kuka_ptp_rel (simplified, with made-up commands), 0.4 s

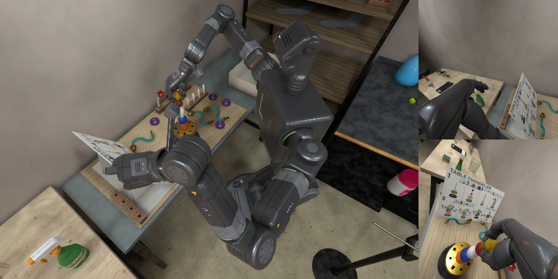R joints 130 61 -111 127 83 -69 57, 406 -204 1179, 0 0 -100, 98 19 0, 19, tips 16 31 124, 24 63 125, 6 65 125, -10 42 57, -22 41 51. L joints 91 44 -31 91 74 -99 46, 503 248 1386, 16 -45 -88, -99 -3 -16, 96, tips 15 12 123, 23 -106 124, 6 -106 125, -10 -40 66, -22 -39 60. Torso joints 373. Base. Camera 346 559 1876, -5 -59 -80, -99 14 -4

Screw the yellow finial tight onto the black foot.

R: PTP_REL {A1 2.59, A2 -17.82, A3 -3.94, A4 -4.20, A5 3.56, A6 -22.68, A7 50.93}
R: GRIP(3.5)
R: SET_thumb({thumb_x 0.1, thumb_y -1.0, thumb_z 0.5})
R: SET_index({index_x -0.1, index_y 0.9, index_z 0.7})
R: SET_middle({middle_x 0.3, middle_y 1.7, middle_z 0.8})
L: PTP_REL {A1 0.06, A2 -0.01, A3 0.01, A4 0.03, A5 0.01, A6 -0.06, A7 0.05}
